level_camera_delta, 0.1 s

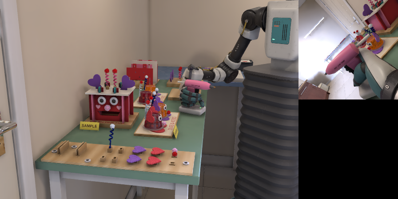R 212 350 1300, 56 9 -82, -82 -5 -56, 3, tips -25 17 111, 19 33 103, 6 35 104, -9 23 73, -20 31 78. Base. Camera 434, 0 27 96, 100 0 0

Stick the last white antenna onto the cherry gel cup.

R499504501501500500501t500500500i500500500m500500500r500500493l503500498 B500500500
